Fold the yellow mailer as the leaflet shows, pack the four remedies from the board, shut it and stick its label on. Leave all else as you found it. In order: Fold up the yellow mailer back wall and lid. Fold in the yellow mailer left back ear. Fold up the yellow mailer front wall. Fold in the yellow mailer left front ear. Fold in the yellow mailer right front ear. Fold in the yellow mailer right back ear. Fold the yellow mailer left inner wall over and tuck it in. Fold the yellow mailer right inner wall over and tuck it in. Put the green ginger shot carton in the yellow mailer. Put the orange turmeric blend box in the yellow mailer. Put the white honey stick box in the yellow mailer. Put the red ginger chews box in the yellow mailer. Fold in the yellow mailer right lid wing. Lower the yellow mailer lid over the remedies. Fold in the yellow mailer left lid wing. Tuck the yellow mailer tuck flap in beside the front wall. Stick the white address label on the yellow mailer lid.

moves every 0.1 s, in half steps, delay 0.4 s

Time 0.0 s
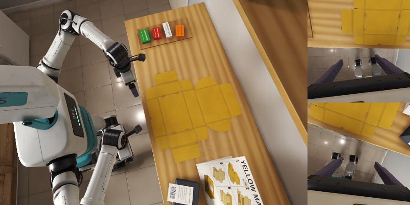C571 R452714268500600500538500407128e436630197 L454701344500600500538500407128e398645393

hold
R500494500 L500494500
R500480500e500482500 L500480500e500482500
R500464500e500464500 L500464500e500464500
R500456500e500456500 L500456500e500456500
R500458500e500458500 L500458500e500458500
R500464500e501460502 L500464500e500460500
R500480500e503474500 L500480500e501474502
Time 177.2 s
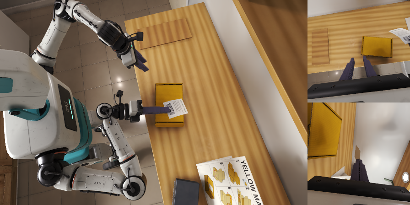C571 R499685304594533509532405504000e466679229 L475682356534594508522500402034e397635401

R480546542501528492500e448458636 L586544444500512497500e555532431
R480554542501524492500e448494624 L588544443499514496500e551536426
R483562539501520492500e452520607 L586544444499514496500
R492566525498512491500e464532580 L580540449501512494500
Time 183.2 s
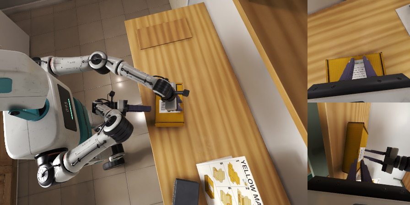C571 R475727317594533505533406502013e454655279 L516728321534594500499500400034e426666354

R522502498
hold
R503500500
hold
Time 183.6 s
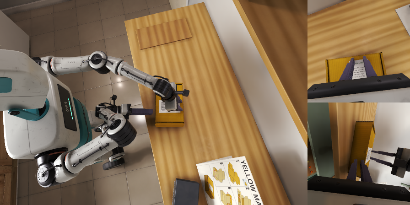C571 R478735315593537507537407503013e457658275 L516728321534594500499500400034e426666354

hold
hold
hold
R501498502
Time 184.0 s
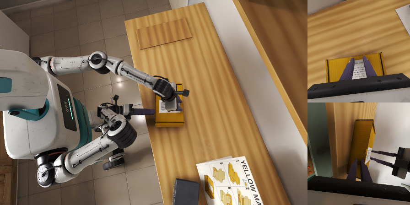C571 R480735315592537507537407503013e457657274 L516728321534594500499500400034e426666354

hold
hold
R503502500
hold
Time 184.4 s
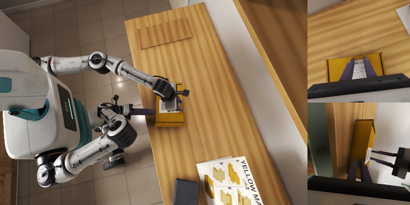C571 R480735315592538507537407503013e457657274 L516728321534594500499500400034e426666354

L500508500500502500500
L500504500
L492504499
L474504500500500503500
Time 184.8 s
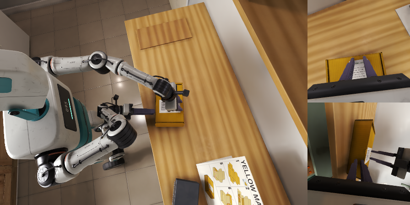C571 R480735315593537507537407503013e457657274 L516728321534594500499500400034e426666354

L462506500501500507500
L457506501499500508500
L457504501499500508500
L456504502500500510500
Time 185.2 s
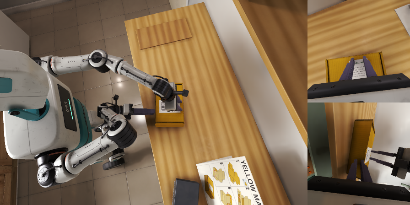C571 R480735315593537507537407503013e457657274 L515728321534594499498500400034e426665356

L457504501500500510500
L457502501501500507500
L457502501501500507500
L459502500499500508500
